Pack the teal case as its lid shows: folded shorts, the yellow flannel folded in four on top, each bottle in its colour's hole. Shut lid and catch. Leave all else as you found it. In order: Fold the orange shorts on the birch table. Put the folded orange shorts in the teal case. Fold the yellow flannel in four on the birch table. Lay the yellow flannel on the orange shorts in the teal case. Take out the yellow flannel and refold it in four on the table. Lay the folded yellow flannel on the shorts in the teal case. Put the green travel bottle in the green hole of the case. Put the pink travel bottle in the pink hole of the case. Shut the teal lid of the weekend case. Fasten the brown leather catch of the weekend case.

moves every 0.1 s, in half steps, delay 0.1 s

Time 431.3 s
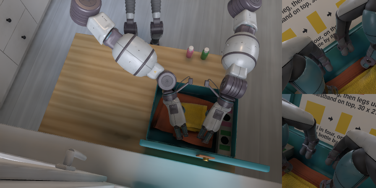C568 R539751305530591473498472404040t521528653i530588655m506588654e435670409 L560751301485597481537524590039t521472653i530413655m506412655e613706443

R494416537504504503500t500497500i500503500m500503500e470432502 L517418534504492498500t500503500i500497500m500497500
R488424547506504504500t500498500i500501500m500501500e468432503 L520424544506484499500t500501500i500499500m500499500
R480432553506506504500t500496500i500504500m500504500e461434507 L525434553508482498500t500504500i500496500m500496500
R473438557506504504500t500499500i500501500m500501500e457436509 L525440557508482498500t500501500i500499500m500499500
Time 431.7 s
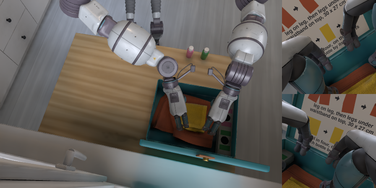C568 R538737311529592474496474404044t521526653i530590655m506591654e429657409 L563737308487597482532522592043t521474653i530410655m506410655e621700447

R466446560506504504500t500496500i500504500m500504500 L527446561507484496500t500504500i500496500m500496500
R460452563507504505500t500499500i500501500m500501500 L525458566507484496500t500501500i499500500m500499500
R454462564507506505500t500495500i500504500m500504500e447452516 L525472570507484496500t500504500i500496500m500496500e547474543
R449466562507504505500t500499500i500501500m500501500e447450518 L522482574508486498500t501501500i500499500m500500499
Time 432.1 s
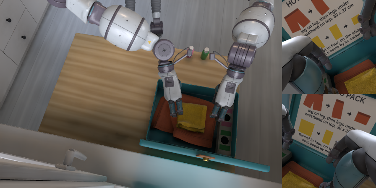C568 R530724325525594476493477403050t521523653i530593655m506594655e419646411 L569726322492599485519516597049t521476653i530407655m506407655e630694455

R443474563506502508500t500496500i500504500m500504500 L520490578508488498500t501504500i500496500m500497500
R439476561506502508500t500499500i500501500m500501500 L515494578507492496500t500501500i500499500m500499500
R435482558505502506500t500496500i500504500m500504500e440466524 L511500578507494496500t500504500i500496500m500496500
R431484554504502507500t500499500i500501500m500501500e439466527 L507498575505494497500t500501500i500499500m500499500
